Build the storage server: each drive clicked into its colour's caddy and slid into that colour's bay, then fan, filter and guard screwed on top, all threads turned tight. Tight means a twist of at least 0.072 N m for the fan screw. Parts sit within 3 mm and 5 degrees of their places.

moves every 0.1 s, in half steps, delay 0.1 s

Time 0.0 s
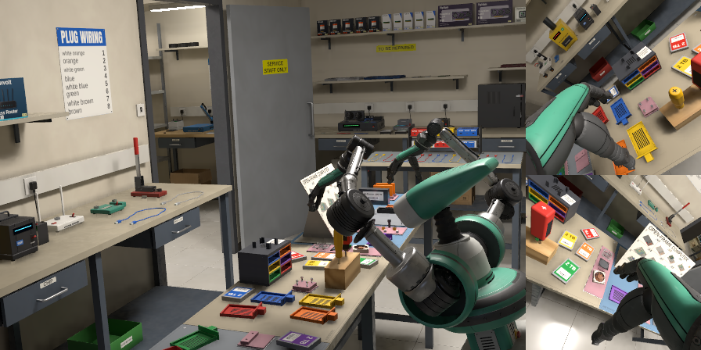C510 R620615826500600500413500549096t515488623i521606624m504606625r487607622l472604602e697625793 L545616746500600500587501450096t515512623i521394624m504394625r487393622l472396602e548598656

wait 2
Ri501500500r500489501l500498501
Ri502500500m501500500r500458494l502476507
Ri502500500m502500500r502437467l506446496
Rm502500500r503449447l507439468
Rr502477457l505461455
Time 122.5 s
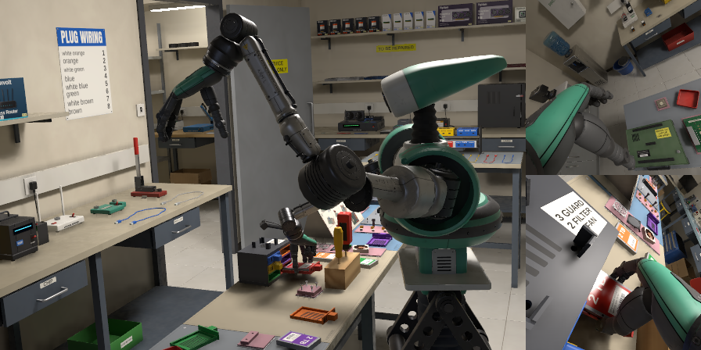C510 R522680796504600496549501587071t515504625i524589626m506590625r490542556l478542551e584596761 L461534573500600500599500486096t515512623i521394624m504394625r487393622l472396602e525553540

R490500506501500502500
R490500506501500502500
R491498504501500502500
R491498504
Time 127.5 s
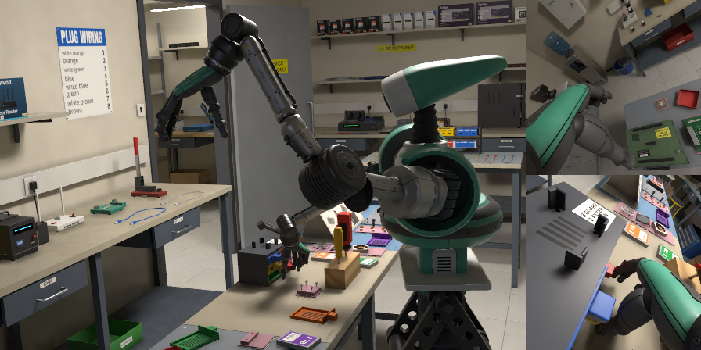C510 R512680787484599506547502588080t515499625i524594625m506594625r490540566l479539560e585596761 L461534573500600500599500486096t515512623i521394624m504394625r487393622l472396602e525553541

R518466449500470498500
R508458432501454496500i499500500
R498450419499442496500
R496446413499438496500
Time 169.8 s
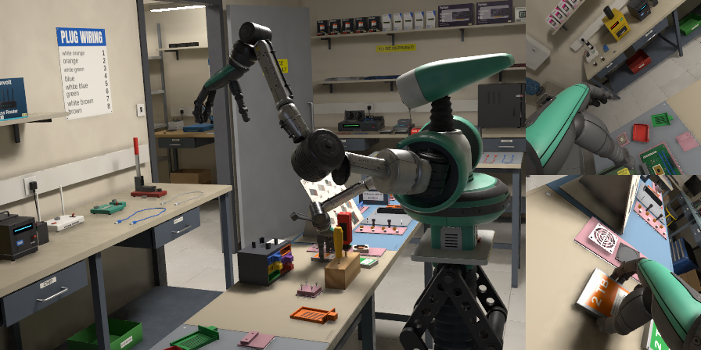C510 R548686843500600500546500589064t515508625i523587625m506587625r490541562l479539557e609597800 L471534655500600500592500460096t515512623i521394624m504394625r487393622l472396602e524553607

Rr500500497l500500498
Rt502540491m500480496l500500498
R500496500i498479497r500501497l500501498
R500492500
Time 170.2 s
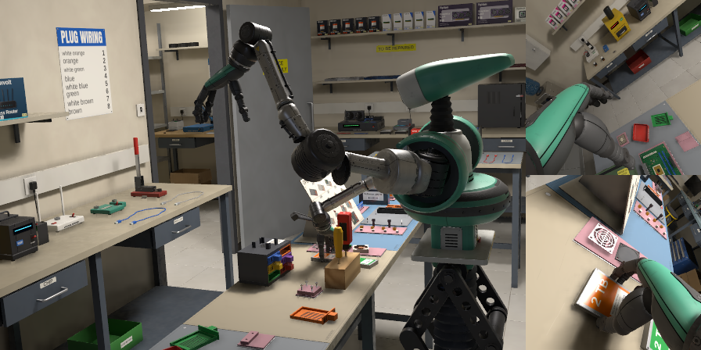C510 R548686843500600500546500589064t515508625i524586626m507586625r490540559l479539554e610597800 L471534655500600500592500460096t515512623i521394624m504394625r487393622l472396602e524553607

R500478500
R500460498r499501499l500501498
R500436498
R500414500500502500500
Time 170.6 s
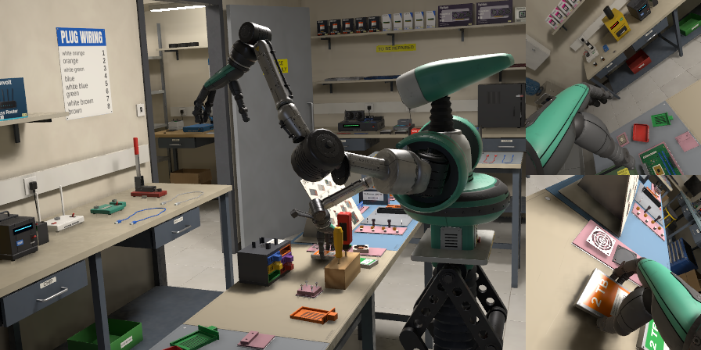C510 R548681843500600500546500589064t515507625i524586625m507586625r490542557l478541552e612594802 L471534655500600500592500460096t515512623i521394624m504394625r487393622l472396602e524553607

R500396500t503540492r500501499l500501499
R500380498e524452520
R500372498500502500500e521450517
R500370500e520454513
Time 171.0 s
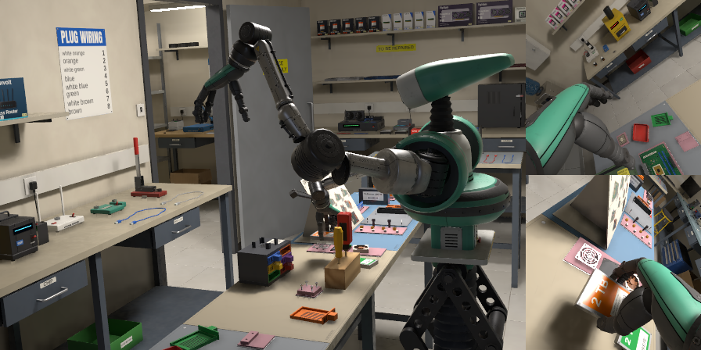C510 R548658843500600500547500588064t515507625i524586625m507586625r490543556l478542551e618584806 L471534655500600500592500460096t515512623i521394624m504394625r487393622l472396602e524553607

R500368500498502500500e512462509
R500368498e511460507
R502372499500502498500
R507378497500502498500
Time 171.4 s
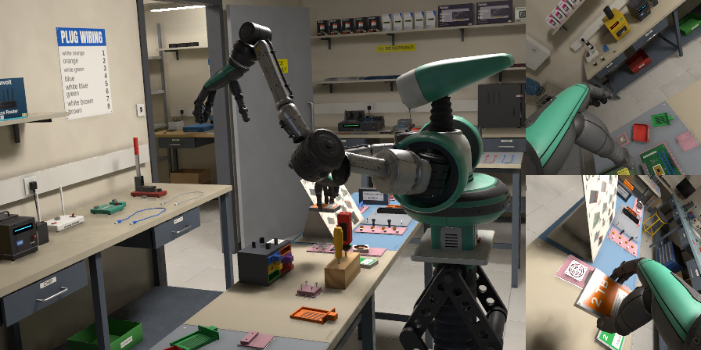C510 R548631843500600500548500588064t515507625i524586625m507586625r490543556l478542551e621576808 L471534655500600500592500460096t515512623i521394624m504394625r487393622l472396602e524553607

R521400497500502500500
R544432496
R559464495500502500500
R559486495
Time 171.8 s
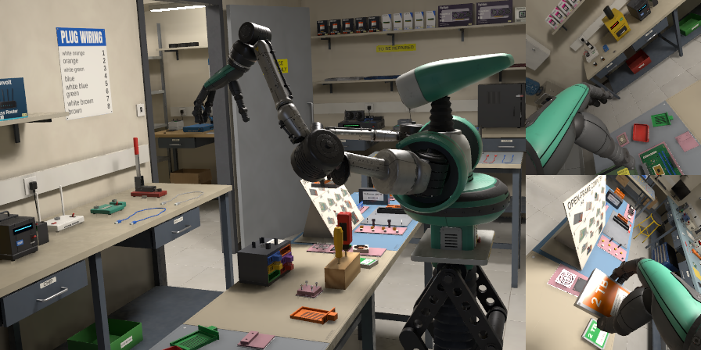C510 R554613842500600501549500587064t515507625i524586625m507586625r490543556l478542550e628572809 L471534655500600500592500460096t515512623i521394624m504394625r487393622l472396602e524553607

R542498495
R519500496
Rt504540491m499480496
R498498500
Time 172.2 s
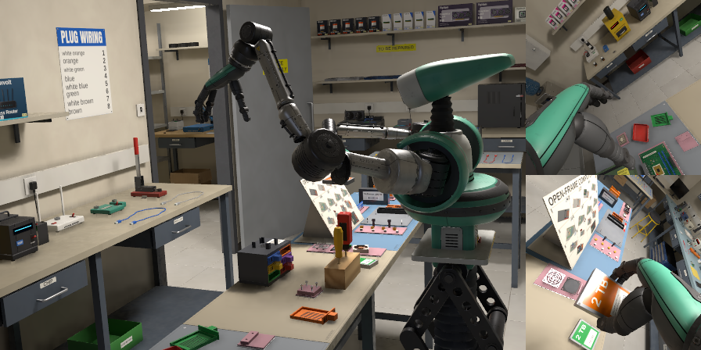C510 R562612841500600501549500587064t515507625i524586625m506586625r490543556l478542550e634572809 L471534655500600500592500460096t515512623i521394624m504394625r487393622l472396602e524553607

hold
B500501500
B499504500
B498509500
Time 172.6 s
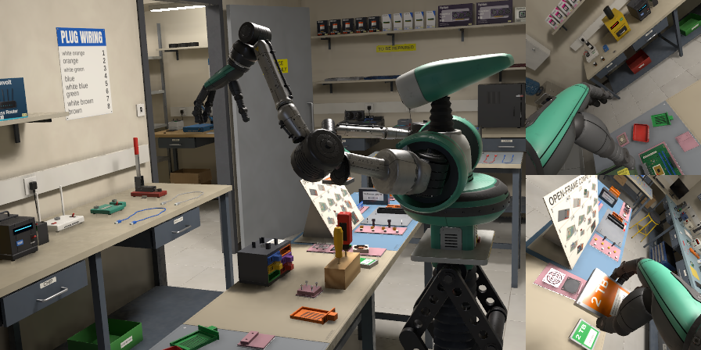C510 R561612841500600500549500587064t516507625i524586625m506586625r490543556l478542550e634572808 L471534655500600500592500460096t515512623i521394624m504394625r487393622l472396602e524553607

B497514500
B496518500
B495522500
B495527500
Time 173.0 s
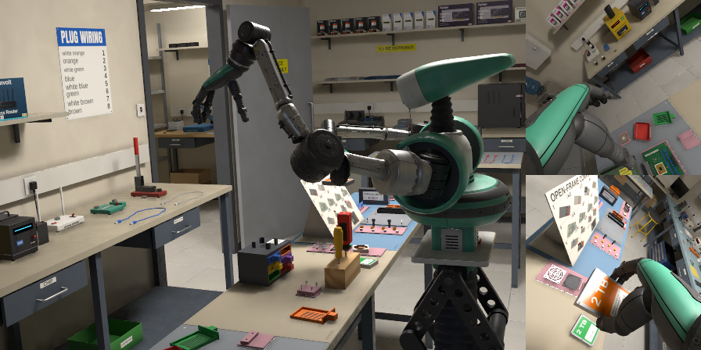C510 R560612835500600500549500587064t516507625i524586625m506586625r490543556l478542550e632572801 L470534649500600500592500460096t515512623i521394624m504394625r487393622l472396602e523553600

B494531500
B493535500
B492538500
B491541500
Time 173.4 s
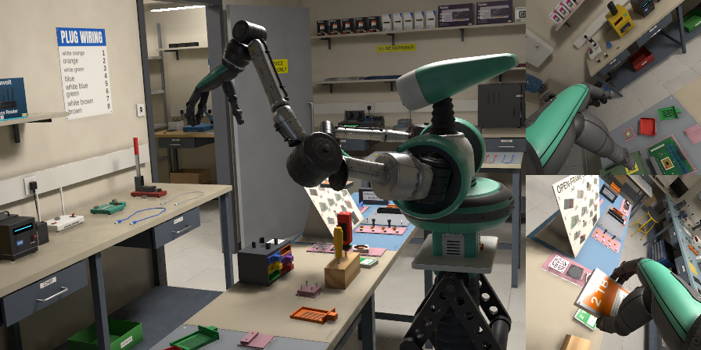C510 R557612822500600500549500587064t516507625i524586625m506586625r490543556l478542550e629572787 L467534636500600500592500460096t515512623i521394624m504394625r487393622l472396602e520553585

B490544501
B490547501
B490550500
Rt502540491i499479498 B489552500
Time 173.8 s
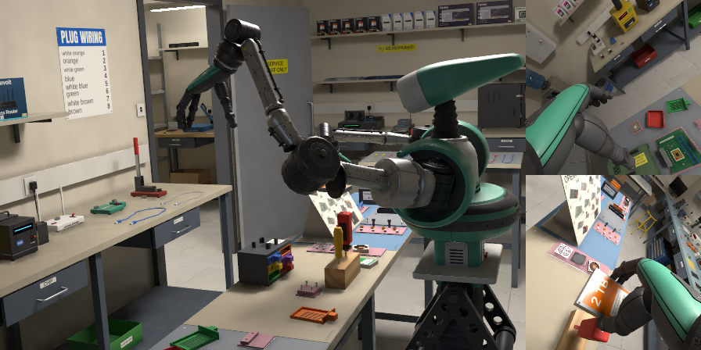C510 R553612803500600500549500587064t516507625i524586625m506586625r490543556l478542550e625572767 L463534616500600500592500461096t515512623i521394624m504394625r487393622l472396602e516553566

B488553500
B488554500
B489556500
B489556500
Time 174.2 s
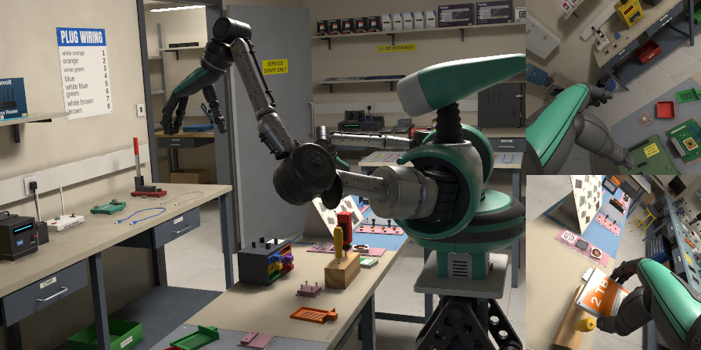C510 R549612780500600500549500587064t515507624i524586625m506586625r490543556l478542550e620572744 L459534593500600500592500461096t515512623i521394624m504394625r487393622l472396602e511553543

B488556500
B488556500
B488555501
B489554501
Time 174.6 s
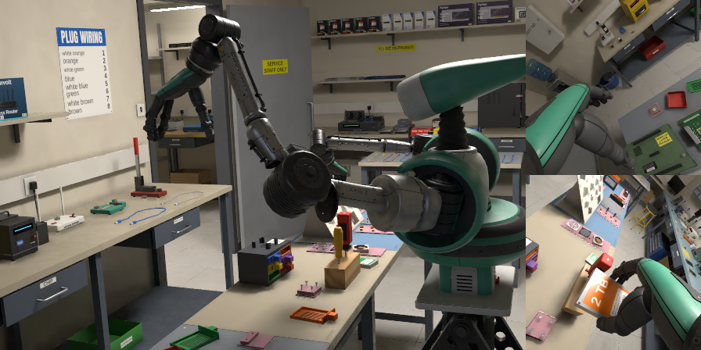C510 R544612756500600500549500587064t515507624i524586625m506586625r490543556l478542550e616572721 L454534570500600500592500461096t515512623i521394624m504394625r487393622l472396602e507553519

B489552500
B489551500
B490548500
B491546500
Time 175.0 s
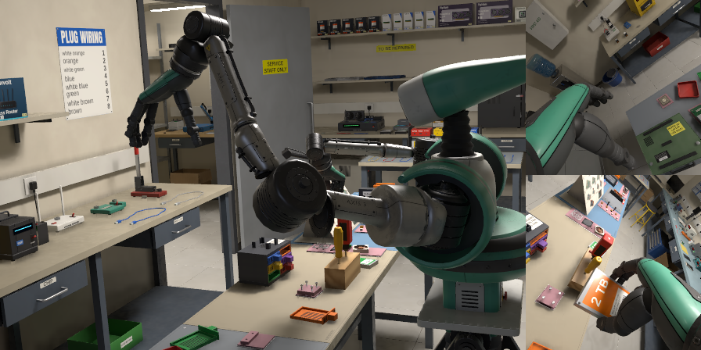C510 R539612734500600500549500587064t515507624i524586625m506586625r490543556l478542550e611572699 L449534547500600500592500461096t515512623i521394624m504394625r487393622l472396602e502553497

B491543500
B491540500
B492536500
B493533500
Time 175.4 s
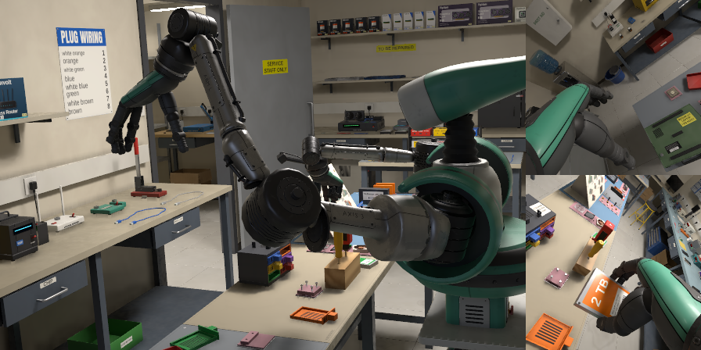C510 R536612716500600501549500587064t515507624i524586625m506586625r490543556l478542550e608572682 L446534529500600500592500461096t515512623i521394624m504394625r487393622l472396602e499553480

B494529500
B495524500
B496520500
B497516501
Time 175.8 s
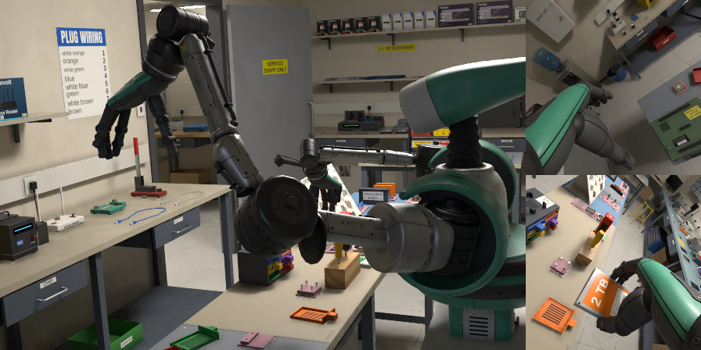C510 R533612704500600501549499587064t515507624i524586625m506586625r490543556l478542550e606572671 L443534517500600500592500461096t515512623i521394624m504394625r487393622l472396602e497553469

B498511500
B498506500
hold
R501500502498500500500t501540492
